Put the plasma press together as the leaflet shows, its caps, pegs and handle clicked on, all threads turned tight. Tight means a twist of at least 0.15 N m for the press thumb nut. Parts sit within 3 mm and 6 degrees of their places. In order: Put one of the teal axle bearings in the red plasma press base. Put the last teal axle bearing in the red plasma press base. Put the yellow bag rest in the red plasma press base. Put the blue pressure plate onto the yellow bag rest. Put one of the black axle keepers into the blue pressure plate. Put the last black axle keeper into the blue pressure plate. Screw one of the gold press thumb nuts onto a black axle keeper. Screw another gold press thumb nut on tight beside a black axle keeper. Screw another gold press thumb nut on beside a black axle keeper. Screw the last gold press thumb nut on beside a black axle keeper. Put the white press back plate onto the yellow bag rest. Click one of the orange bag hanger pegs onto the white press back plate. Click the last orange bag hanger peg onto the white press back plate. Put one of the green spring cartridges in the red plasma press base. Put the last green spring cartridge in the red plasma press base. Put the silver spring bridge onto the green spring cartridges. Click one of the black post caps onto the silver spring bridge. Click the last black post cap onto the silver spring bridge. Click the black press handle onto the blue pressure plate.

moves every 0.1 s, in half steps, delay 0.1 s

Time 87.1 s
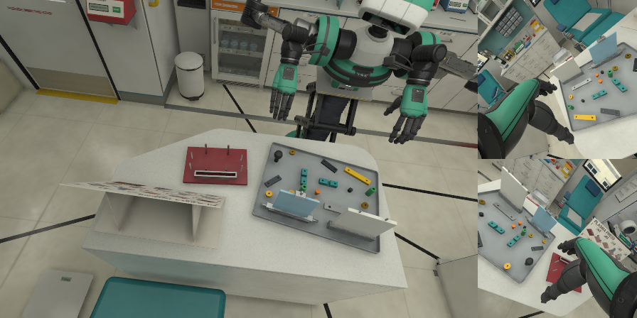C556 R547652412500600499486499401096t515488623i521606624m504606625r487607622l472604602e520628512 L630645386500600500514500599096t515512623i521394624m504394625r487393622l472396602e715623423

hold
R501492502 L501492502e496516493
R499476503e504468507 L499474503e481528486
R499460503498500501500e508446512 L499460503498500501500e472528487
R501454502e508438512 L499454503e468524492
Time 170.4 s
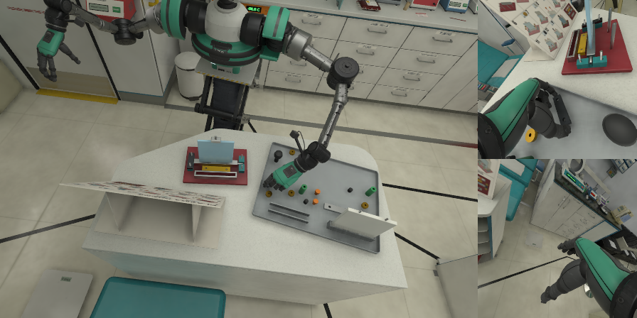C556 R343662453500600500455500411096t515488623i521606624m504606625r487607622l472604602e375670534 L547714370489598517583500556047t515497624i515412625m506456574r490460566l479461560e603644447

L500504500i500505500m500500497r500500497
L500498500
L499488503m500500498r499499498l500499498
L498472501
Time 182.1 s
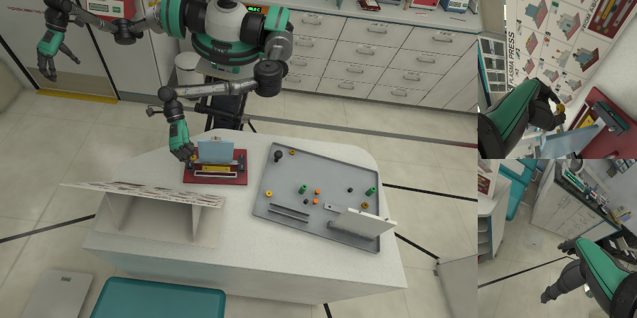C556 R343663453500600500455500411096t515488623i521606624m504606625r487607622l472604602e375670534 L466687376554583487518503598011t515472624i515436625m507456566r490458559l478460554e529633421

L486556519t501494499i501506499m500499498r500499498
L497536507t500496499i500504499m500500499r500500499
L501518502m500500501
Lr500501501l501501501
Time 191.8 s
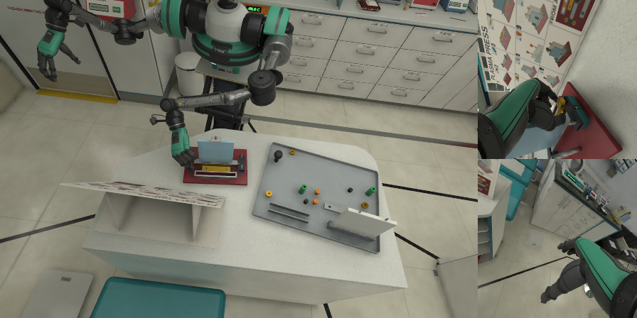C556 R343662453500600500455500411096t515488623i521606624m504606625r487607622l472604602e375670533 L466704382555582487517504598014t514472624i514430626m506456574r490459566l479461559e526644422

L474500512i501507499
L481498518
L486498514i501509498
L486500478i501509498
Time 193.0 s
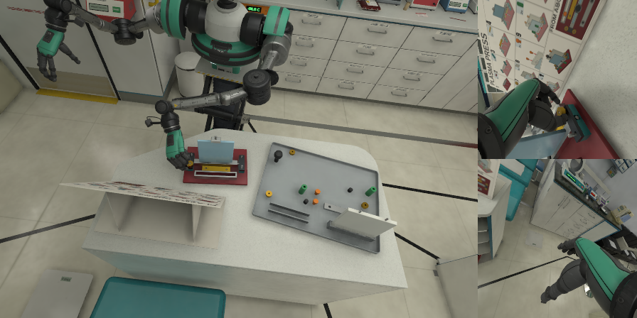C556 R343662453500600500455500411096t515488623i521606624m504606625r487607622l472604602e375670534 L462704378555583487518504598015t518476625i515434625m506456574r490459566l479461559e522645423

Lt495496499
Lt495495499
L508500494t495494499
L518500491
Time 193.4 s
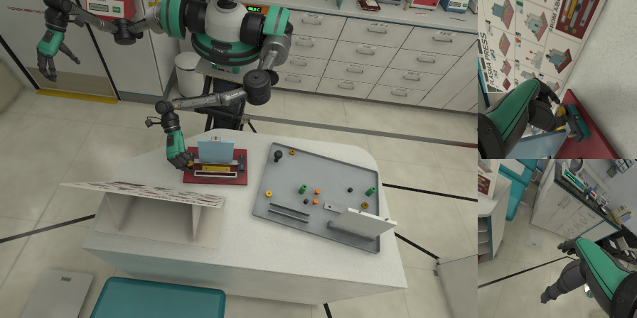C556 R343663453500600500455500411096t515488623i521606624m504606625r487607622l472604602e375670534 L462704378555583487518504598016t516476625i515434625m506456574r490459566l479461559e523645423

L522500486t496493498
L520500479t496491498
L514500496t498490498
L513498537t500490498
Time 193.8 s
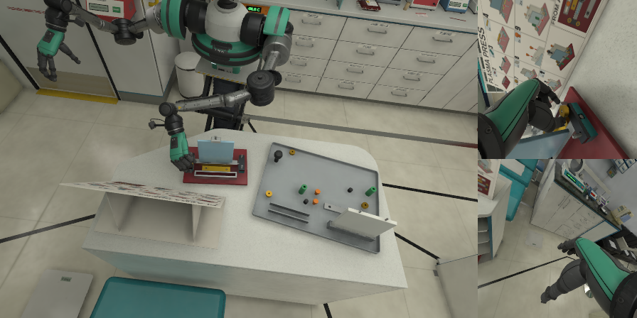C556 R343662453500600500455500411096t515488623i521606624m504606625r487607622l472604602e375670534 L466704376555582487517504598015t511475624i515434625m506456574r490459566l479461559e525645423

L508498552t502493499
L498500526t503501500
L486500500t503505501
L478500496
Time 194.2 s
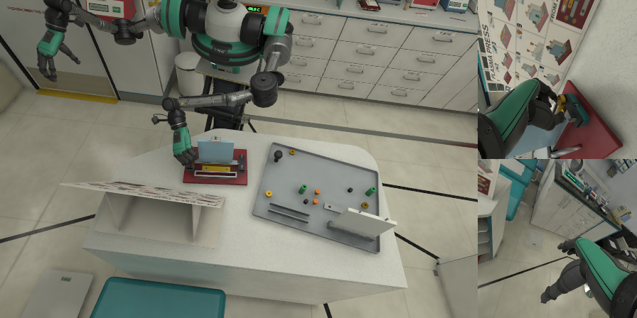C556 R343662453500600500455500411096t515488623i521606624m504606625r487607622l472604602e375670533 L467704382555583487517504598009t513468623i514430626m506456574r490459566l479461559e528646422

L474500501i501504499
L471500507
L474498515i501506499
L482498519i501507499
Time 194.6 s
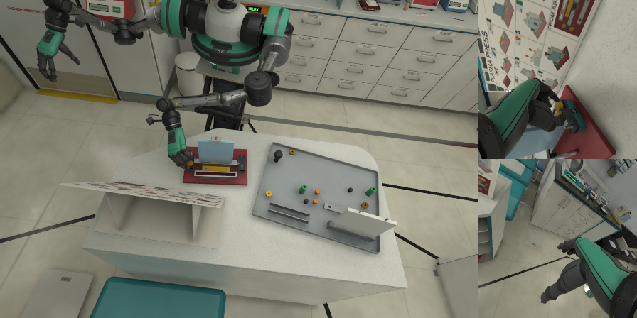C556 R343663453500600500455500411096t515488623i521606624m504606625r487607622l472604602e375670534 L462704382555582487517504598015t515472624i515429626m506456574r490459566l479461559e523646423

L487500502i501508499
L486500461i501508499
L492498445i500503499
L505500475i499498500
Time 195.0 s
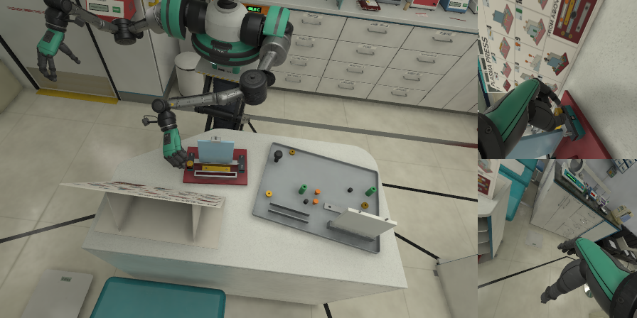C556 R343662453500600500455500411096t515488623i521606624m504606625r487607622l472604602e375670534 L459704379555582487517503598011t515473624i516437625m506456574r490459566l479461559e519647425

L516500502e517492493
L523500506t499499500i499497501
L527500501
L529502493i500499500
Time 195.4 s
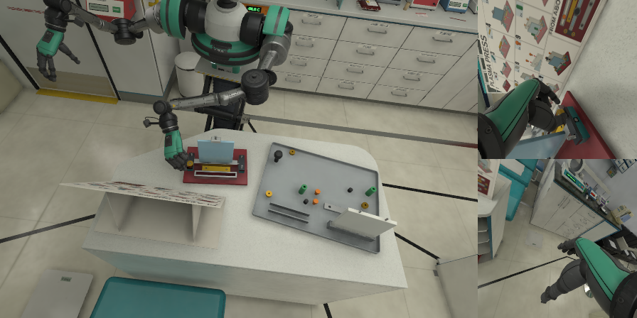C556 R343662453500600500455500411096t515488623i521606624m504606625r487607622l472604602e375670534 L461704378555583487518504598013t518473624i515434625m506456574r490459566l479461559e521646424

L526500485t495499500
L522500478t495495500
L517500496t496492499
L516500538t498490499
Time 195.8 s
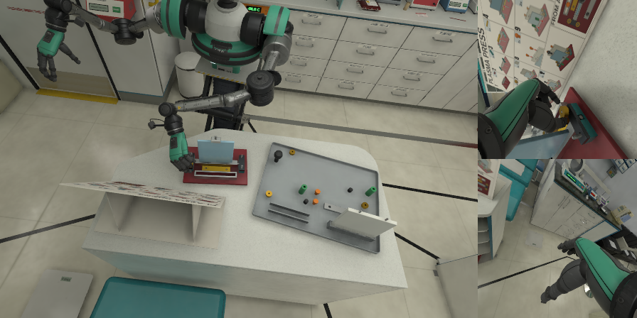C556 R343662453500600500455500411096t515488623i521606624m504606625r487607622l472604602e375670534 L466704376555582487517504598019t514479625i515434625m506456574r490459566l479461559e525646423

L509500554t500492498
L498498526t501499500
L486498500t502502500
L476500497i501506499
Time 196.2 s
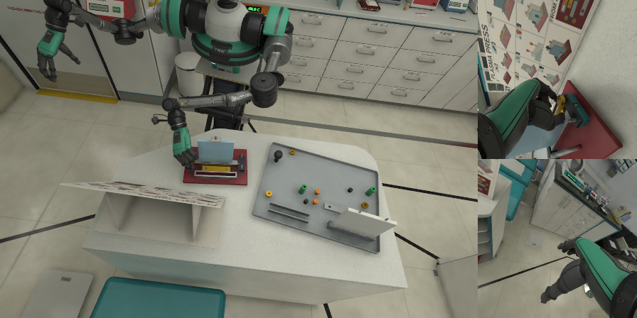C556 R343662453500600500455500411096t515488623i521606624m504606625r487607622l472604602e375670534 L467704382555583487517504598013t513470624i515429626m506456574r490459566l479461559e528646422

L472500502i501506499
L474498508i501506499
L477498516i501507499e480494506
L484500520i501508499
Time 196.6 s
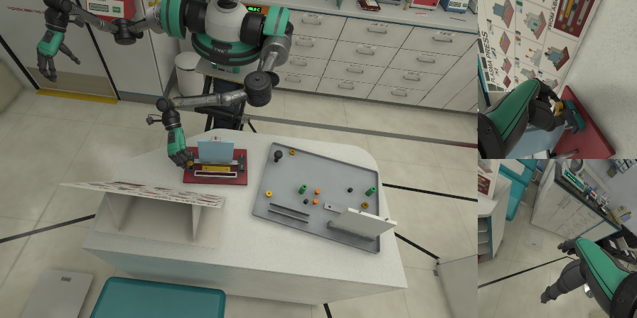C556 R343663453500600500455500411096t515488623i521606624m504606625r487607622l472604602e375670534 L462704382555582487517504598015t515473624i515429626m506456574r490459566l479461559e523647424

L487500502
L486498461i500508498
L491498446i500504499
L502500474i499498500
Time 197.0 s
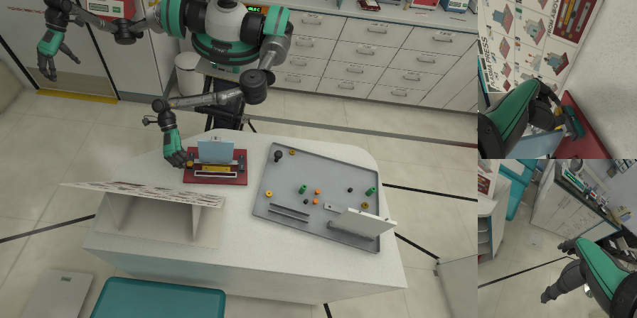C556 R343662453500600500455500411096t515488623i521606624m504606625r487607622l472604602e375670534 L459704380555582487517503598011t515473624i516437625m506456574r490459566l479461559e519646425

L516500502i499496501
L524500508
L527500501
L529502493t496501500i500499500
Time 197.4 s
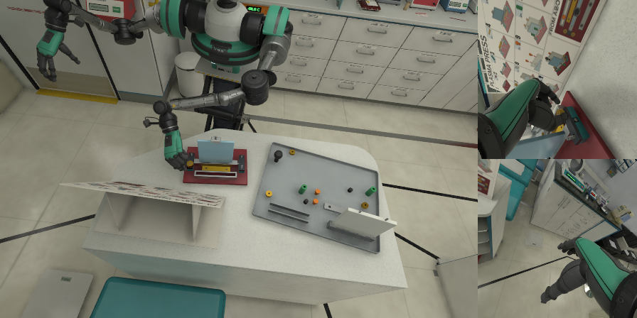C556 R343663453500600500455500411096t515488623i521606624m504606625r487607622l472604602e375670534 L461704378555583487518504598013t518473624i515434625m506456574r490459566l479461559e521646424

L528502484
L523502480t495496500
L518500498t496492499
L516500538t498490499
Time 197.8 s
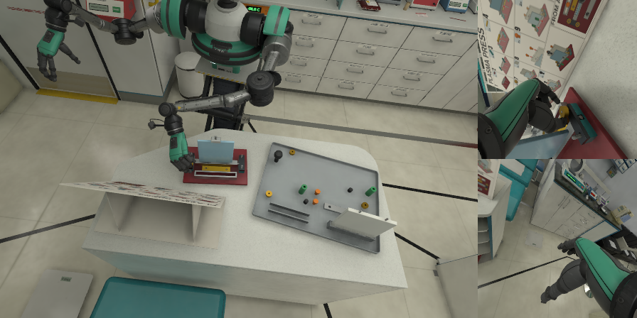C556 R343662453500600500455500411096t515488623i521606624m504606625r487607622l472604602e375670534 L466704376555582487517503598019t513479625i515434625m506456574r490459566l479461559e525646423

L510500551t500492499
L496498527t502499500
L485498503t502502500
L478500496i501506499
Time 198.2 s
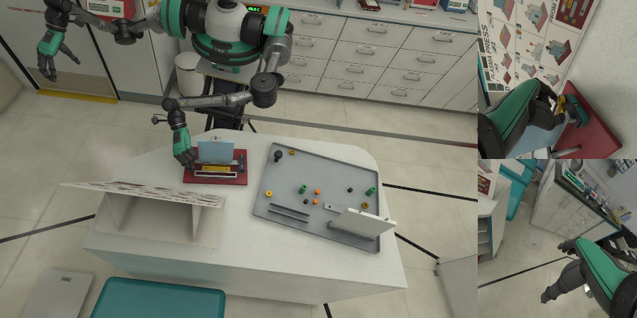C556 R343662453500600500455500411096t515488623i521606624m504606625r487607622l472604602e375670534 L467704382555582487517504598013t514471624i514429626m506456574r490459566l479461559e528647422

L474500501i501506499
L472498509i501506499
L477498516i501507499
L482500519i501508499
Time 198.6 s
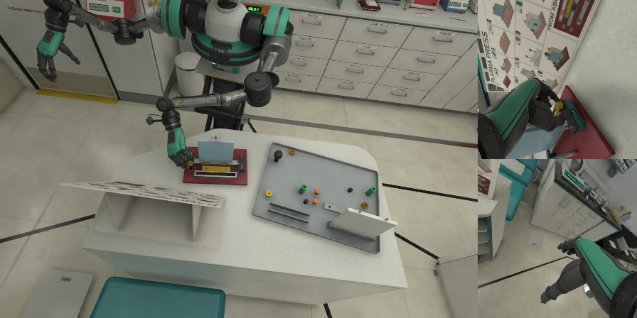C556 R343662453500600500455500411096t515488623i521606624m504606625r487607622l472604602e375670534 L462704382555582487517504598015t514473624i515430626m506456574r490459566l479461559e523647424

L487500502
L486500461i501508498
L492500445i500501499
L503500476i499497500
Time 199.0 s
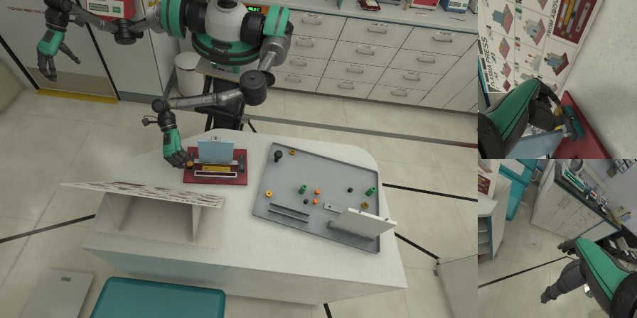C556 R343662453500600500455500411096t515488623i521606624m504606625r487607622l472604602e375670534 L459704378555582487517503598011t514473624i516438624m506456574r490459566l479461559e519648425

L514500503i499496501
L524500508i499497501
L528500503
L527500494t497499500
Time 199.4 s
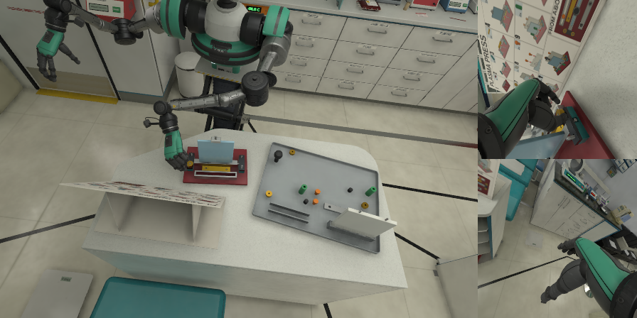C556 R343663453500600500455500411096t515488623i521606624m504606625r487607622l472604602e375670534 L460705378555583487518504598013t517474624i515434625m506456574r490459566l479461559e521648424

L526502485
L522502478t495495499
L517500496t496492499
L514500536t498490499e522494493
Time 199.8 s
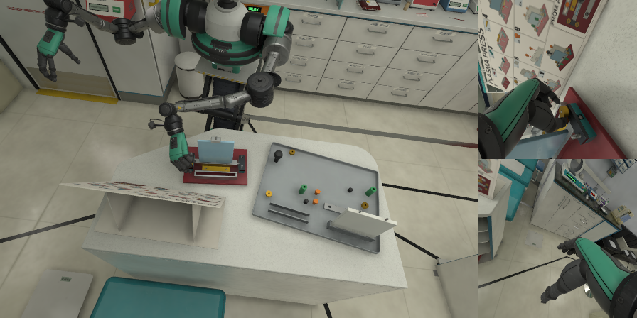C556 R343662453500600500455500411096t515488623i521606624m504606625r487607622l472604602e375670534 L465705376555582487518503598020t515480625i515434625m506456574r490459566l479461559e525648423

L508500552t500492499
L496498527t501499500
L485498503t502502500
L477500498i501505499
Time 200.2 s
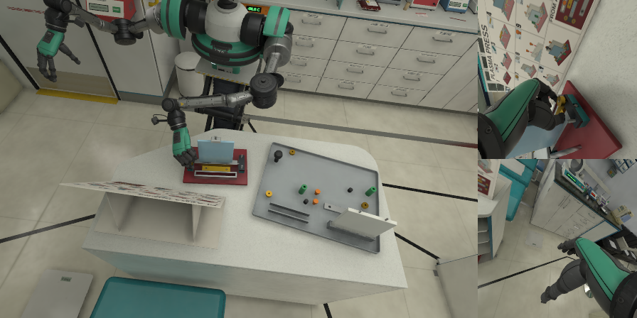C556 R343662453500600500455500411096t515488623i521606624m504606625r487607622l472604602e375670533 L467705382555582487517504598013t514471624i514429626m506456574r490459566l479461559e528647422

L474498501t501502500i501506499
L474498508i501507499
L477500516
L482500519i501508498
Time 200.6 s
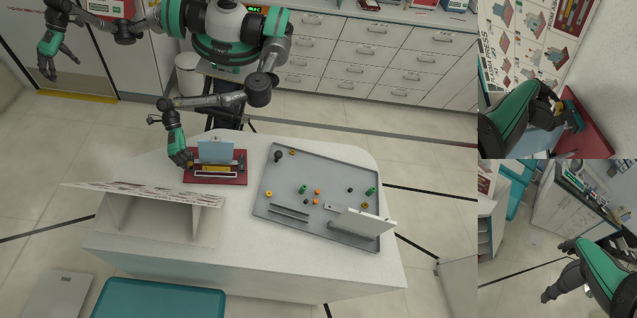C556 R343662453500600500455500411096t515488623i521606624m504606625r487607622l472604602e375670534 L462705382555582487517504598015t515473624i514429626m506456574r490459566l479461559e523648423

L487500502i501509498
L486498461
L491498446i500501500
L503500476i499497501
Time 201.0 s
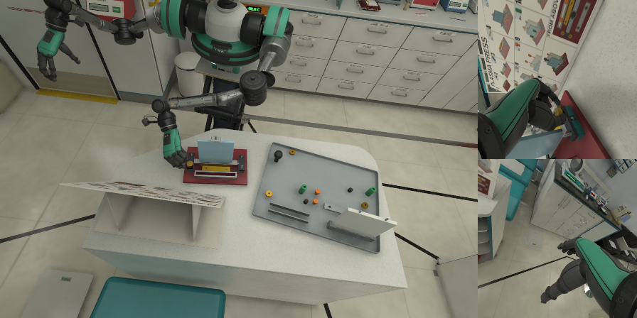C556 R343662453500600500455500411096t515488623i521606624m504606625r487607622l472604602e375670534 L459704378555582487517503598011t515473624i516438624m506456574r490459566l479461559e519648425

L516500502i499496501
L524500508
L524500503
Lt496500500i500499500e511492495
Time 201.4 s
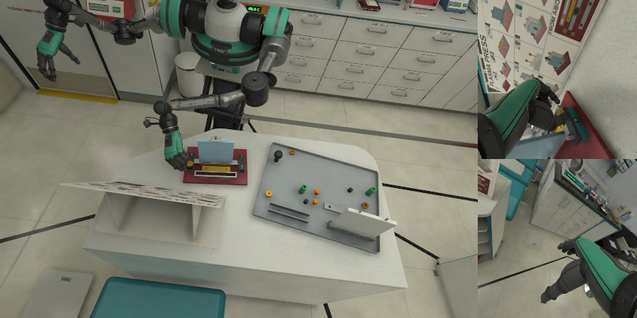C556 R343663453500600500455500411096t515488623i521606624m504606625r487607622l472604602e375670534 L460704378555583487518504598013t518473624i515434625m506456574r490459566l479461559e521648424

Lt494500500
L508502497t493500500
Lt492500500
L513502494t492501500
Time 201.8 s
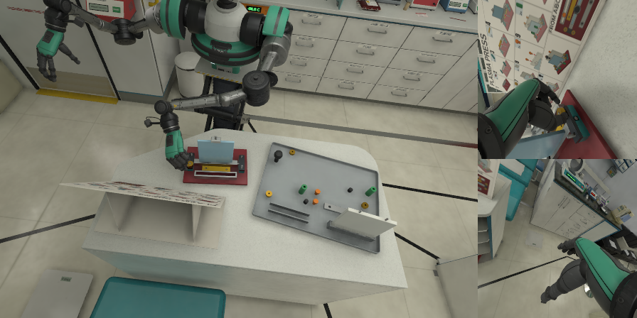C556 R342663453500600500455500411096t515488623i521606624m504606625r487607622l472604602e375670534 L461704378555583487518504598012t519473624i515434625m506456574r490459566l479461559e522647424

L521502491t491501500
L526502485t490500500
L528502477t489499500
L531504492t488496499
